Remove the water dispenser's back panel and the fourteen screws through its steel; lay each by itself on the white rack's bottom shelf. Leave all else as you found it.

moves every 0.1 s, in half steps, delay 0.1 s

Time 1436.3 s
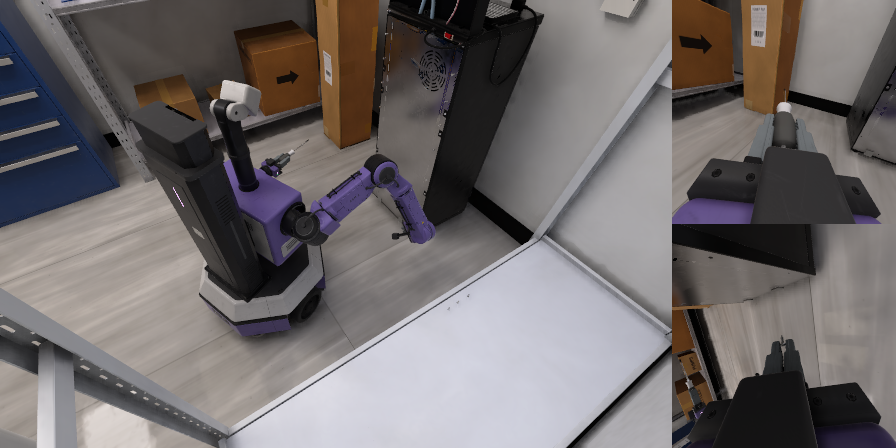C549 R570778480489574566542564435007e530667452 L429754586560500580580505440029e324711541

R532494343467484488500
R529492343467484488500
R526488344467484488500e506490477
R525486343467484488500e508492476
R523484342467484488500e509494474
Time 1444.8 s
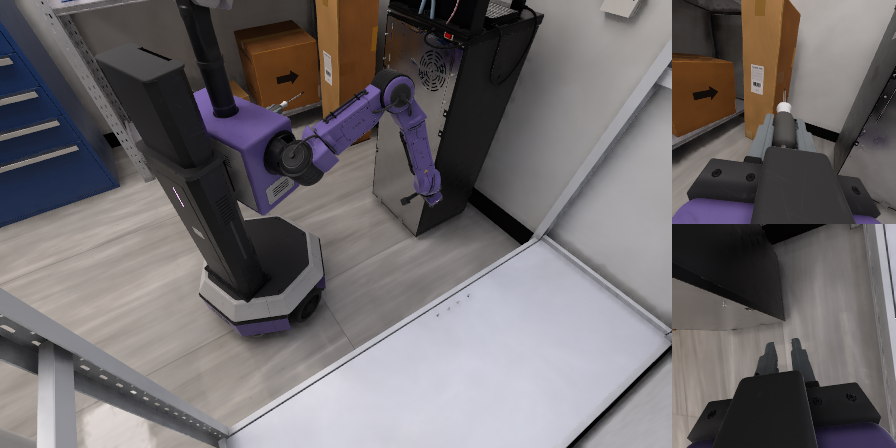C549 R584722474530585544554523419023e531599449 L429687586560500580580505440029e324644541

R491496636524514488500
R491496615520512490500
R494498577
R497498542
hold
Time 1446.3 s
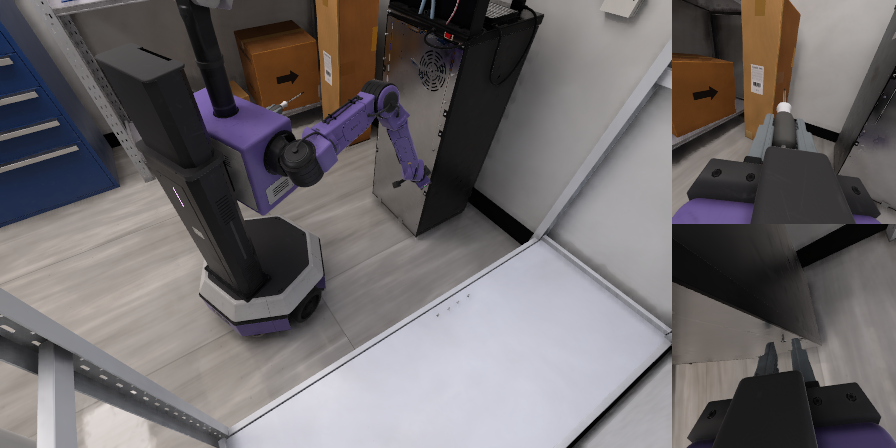C549 R586729507541574553549532419023e526613465 L429687586560500580580505440029e324644541

R503504502
hold
hold
hold
R500500500500500500477
hold
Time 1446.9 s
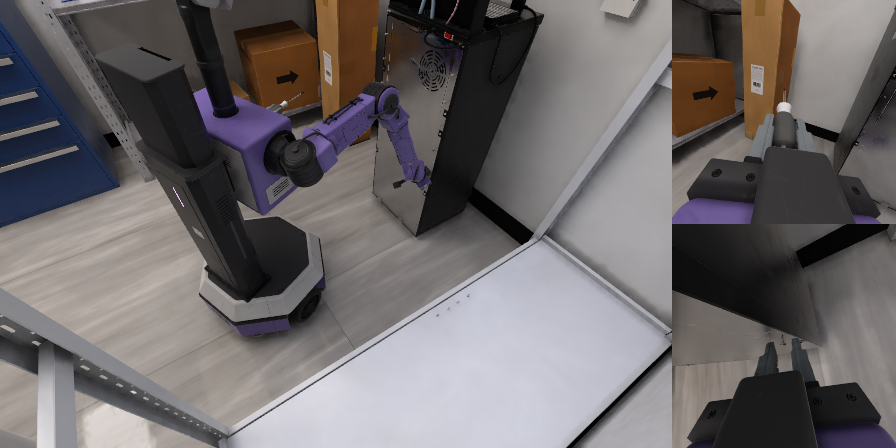C549 R586730507541574553549531419023e527615465 L429687586560500580580505440029e324644541

hold
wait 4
R498498499
R497498498
R495498496
R495500496
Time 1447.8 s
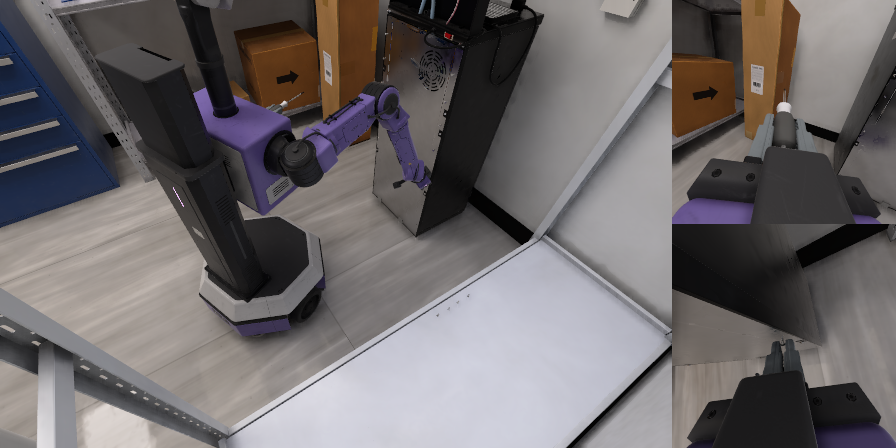C549 R586730507541574553549531418007e527615465 L429687586560500580580505440029e324644541

hold
hold
hold
R487500493
R473500483
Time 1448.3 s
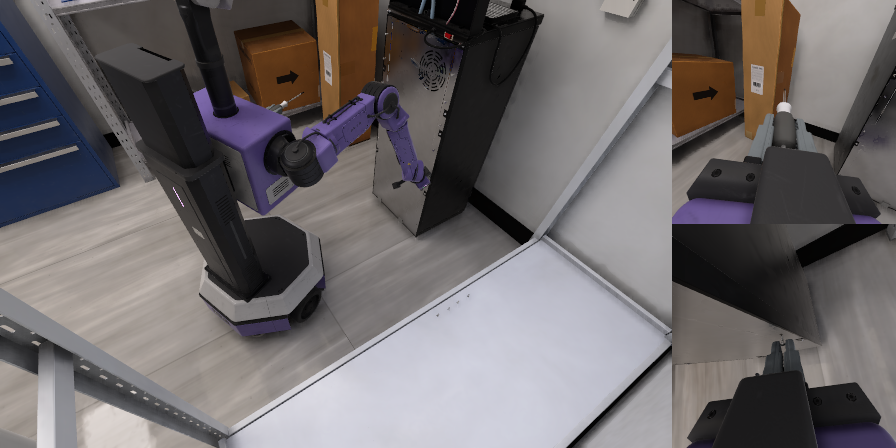C549 R586730507541574553549531419007e527615466 L429687586560500580580505440029e324644541

R455502460499500502500
R445510436496498502500e485486511
R455522406489494505500e501492496
R471534383484490508500e522500476
R485542366480488510500
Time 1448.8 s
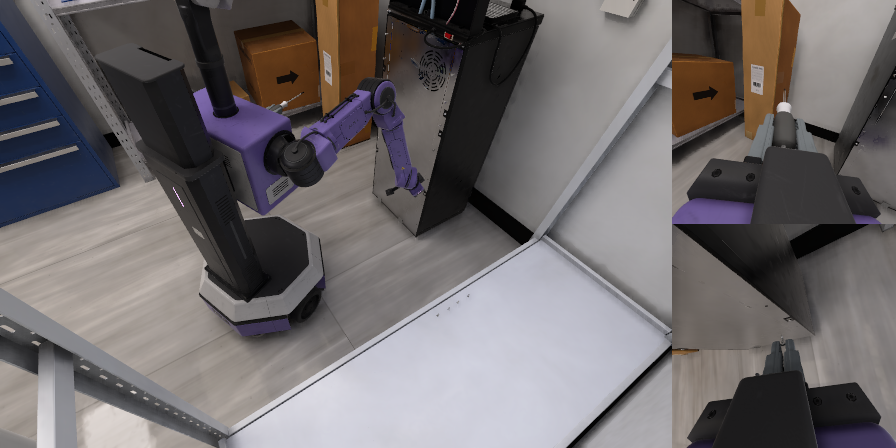C549 R577732496539576551550530418007e524612467 L429687586560500580580505440029e324644541

R492546357479488512500
R493548352477488511500
R496546352477486511500
R496546352477486511500
R495546353477486511500
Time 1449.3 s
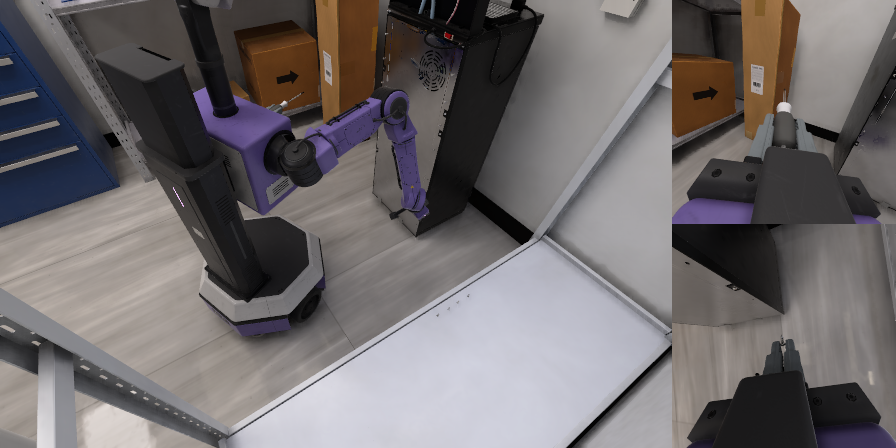C549 R576741468529586543555521419007e532615458 L429687586560500580580505440029e324644541

R495546353477488511500
R496546352477488511500
R496544352476488512500
R496544352476486512500
R494544350476486512500
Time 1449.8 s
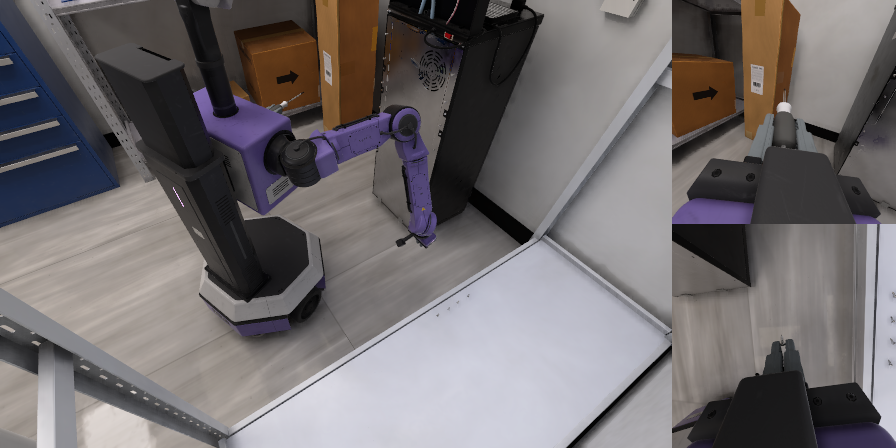C549 R576750438519593531561514422007e540622448 L429687586560500580580505440029e324644541

R494544350477486511500
R497544350477488511500
R497544350477488511500
R497542350477488511500
R496542352477488511500
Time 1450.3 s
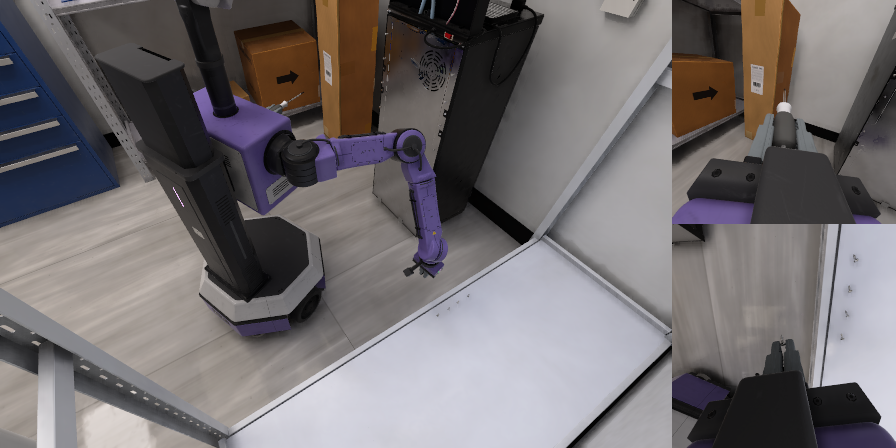C549 R575759409509598518567507426007e544634439 L429687586560500580580505440029e324644541

R496544352476486510500
R496548354477486508500
R497566374480488508500
R498584400485492507500
R498592437
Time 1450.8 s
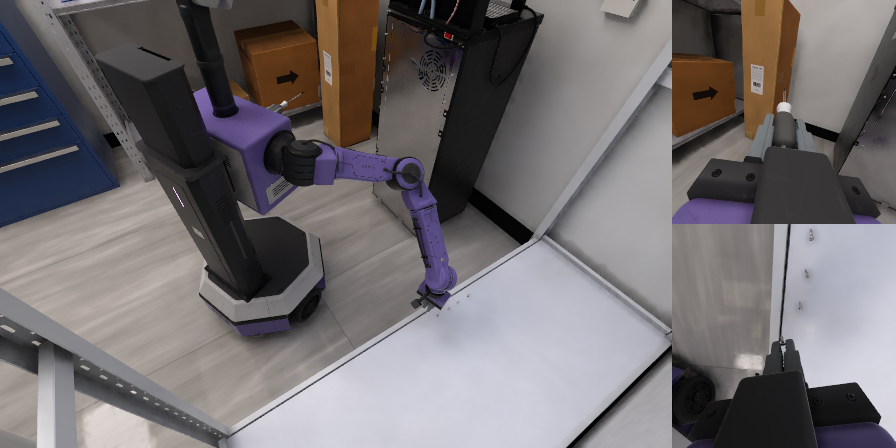C549 R575770381501600504573502432007e544650428 L429687586560500580580505440029e324644541

R499588467494498501500
R499572487
R500556497
R499536502
hold
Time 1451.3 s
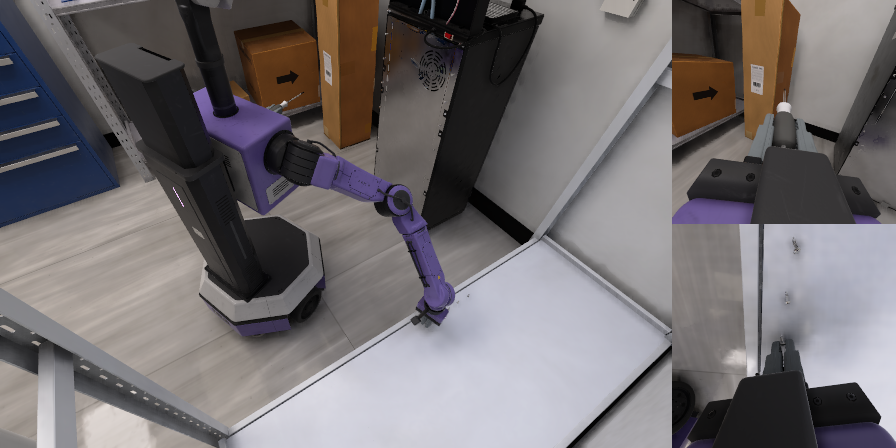C549 R574785375500600500574500433007e537668418 L429687586560500580580505440029e324644541

hold
hold
hold
R500500500500500500516
hold
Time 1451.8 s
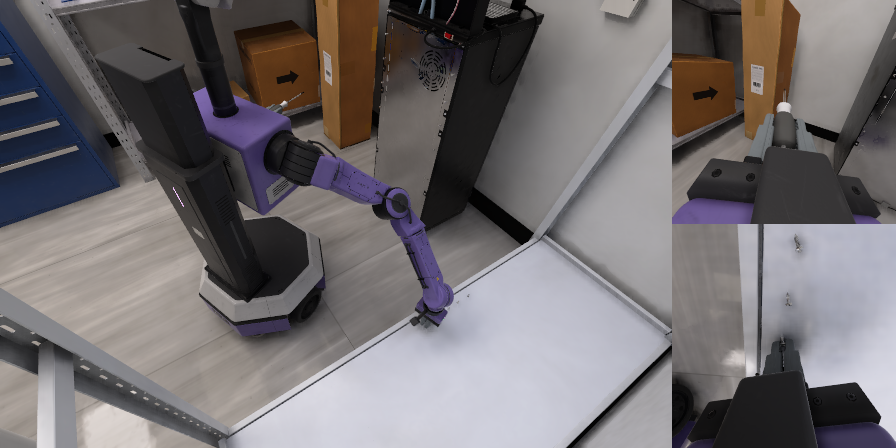C549 R574786375500600500574500433007e536670418 L429687586560500580580505440029e324644541

hold
hold
R500492500
R503454502
R503410510504502501500e546408536
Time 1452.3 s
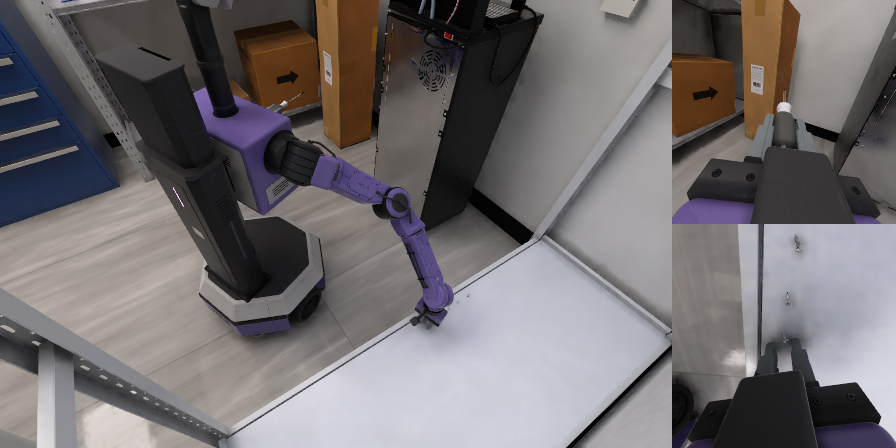C549 R574786375500600500574500433023e536670418 L429687586560500580580505440029e324644541

R502384538512506504500e553382543
R500382572523512506500
R501392602532516511500
R504402621539518511500
R507408631542520513500
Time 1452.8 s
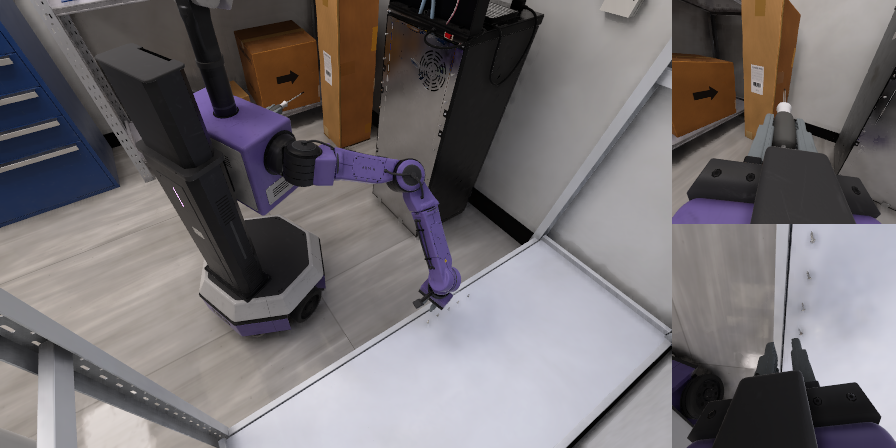C549 R575765386498599512570510429023e544650426 L429687586560500580580505440029e324644541

R508410636545522513500
R508410639545522513500
R508408639545522513500e502422518 Le498500499
R509408637545520513500e498424513
R509408637545522513500
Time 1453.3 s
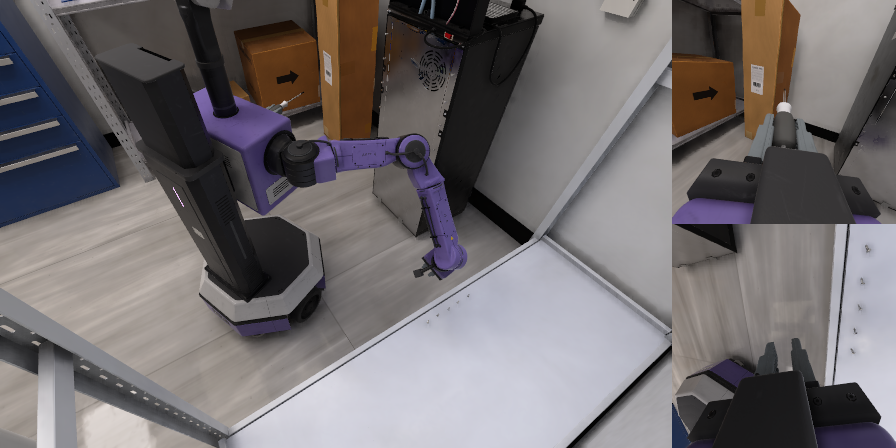C549 R576747413494591540557536426023e545634432 L429687586560500580580505440029e324644541

R509408637545522513500
R511406639545522513500
R512404637545520513500
R512404637545520513500
R511404636545520513500
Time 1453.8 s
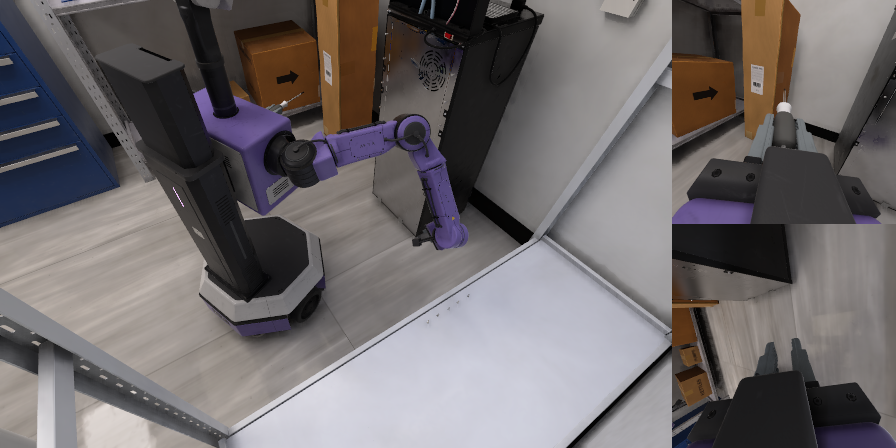C549 R578729440495575566543561433023e544621435 L429687586560500580580505440029e323645541

R512404634545522513500e488448503
R513404633545522513500e487450501
R513404633545522513500
R513404630545522510500
R513404630545522510500
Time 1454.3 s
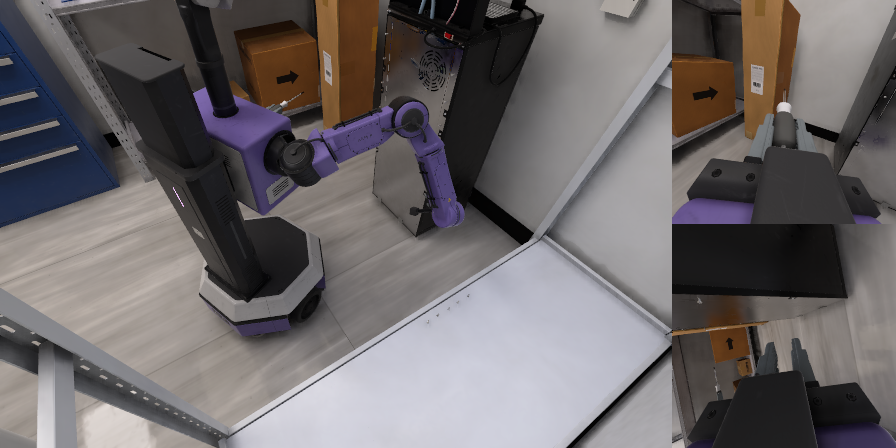C549 R581710466501552586527582450023e541611437 L429687586560500580580505440029e323645541

R513404630545522510500
R513406625543520512500
R513414613539518511500
R511426594533516509500
R506452563
